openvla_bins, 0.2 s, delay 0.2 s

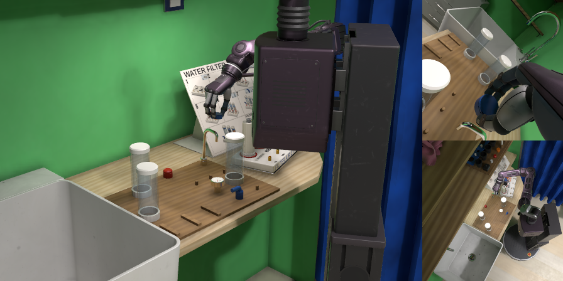R 18 -79 1687, -13 96 27, -70 10 -70, 26, tips 13 19 104, 20 58 105, 5 59 105, -8 36 47, -18 35 43. Base. Camera 733, 0 -93 -36

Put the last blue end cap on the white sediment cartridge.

155 122 146 125 150 140 35 129 129 128 128 128 128 128 127 128 128 128 128 128 128 128 128 128 128
